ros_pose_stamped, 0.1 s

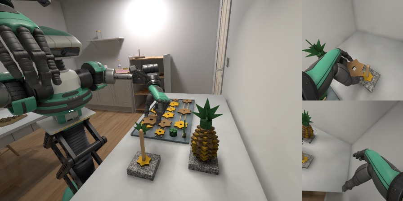R 548 -248 429, 0 0 -100, 100 0 0, 96, tips 15 -12 123, 21 106 124, 4 106 125, -13 107 122, -28 104 102. L 603 46 208, -10 -40 -91, -96 29 -2, 35, tips 15 -12 124, 15 -79 126, 6 -45 63, -10 -42 56, -22 -42 51. Base. Camera 887 -351 468, -54 76 -35, 83 56 -7
right_pose: {position: {x: 0.5476, y: -0.2480, z: 0.4287}, orientation: {x: 0.707, y: 0.707, z: 0.001, w: 0.001}}
right_gripper: {position: 0.0960}
right_thumb: {thumb_x: 0.0150, thumb_y: -0.0120, thumb_z: 0.1231}
right_index: {index_x: 0.0211, index_y: 0.1056, index_z: 0.1242}
right_middle: {middle_x: 0.0040, middle_y: 0.1063, middle_z: 0.1253}
right_ring: {ring_x: -0.0125, ring_y: 0.1067, ring_z: 0.1216}
right_little: {little_x: -0.0281, little_y: 0.1044, little_z: 0.1022}
left_pose: {position: {x: 0.6025, y: 0.0459, z: 0.2083}, orientation: {x: 0.582, y: -0.786, z: 0.131, w: 0.164}}
left_gripper: {position: 0.0349}
left_thumb: {thumb_x: 0.0149, thumb_y: -0.0119, thumb_z: 0.1244}
left_index: {index_x: 0.0152, index_y: -0.0787, index_z: 0.1256}
left_middle: {middle_x: 0.0061, middle_y: -0.0449, middle_z: 0.0626}
left_ring: {ring_x: -0.0104, ring_y: -0.0423, ring_z: 0.0562}
left_little: {little_x: -0.0220, little_y: -0.0421, little_z: 0.0506}
base: {forward: 0.0000, left: 0.0000, turn_left: 0.000}

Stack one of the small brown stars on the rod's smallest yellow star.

right_pose: {position: {x: 0.5475, y: -0.2480, z: 0.4288}, orientation: {x: 0.707, y: 0.707, z: 0.001, w: 0.001}}
right_thumb: {thumb_x: 0.0149, thumb_y: -0.0120, thumb_z: 0.1231}
left_pose: {position: {x: 0.5944, y: 0.0206, z: 0.2069}, orientation: {x: 0.589, y: -0.781, z: 0.133, w: 0.163}}
left_gripper: {position: 0.0200}
left_thumb: {thumb_x: 0.0168, thumb_y: -0.0239, thumb_z: 0.1234}
left_index: {index_x: 0.0155, index_y: -0.0667, index_z: 0.1236}
left_middle: {middle_x: 0.0061, middle_y: -0.0450, middle_z: 0.0626}
left_ring: {ring_x: -0.0104, ring_y: -0.0431, ring_z: 0.0554}
left_little: {little_x: -0.0216, little_y: -0.0421, little_z: 0.0505}
base: {forward: 0.0000, left: 0.0001, turn_left: 0.000}
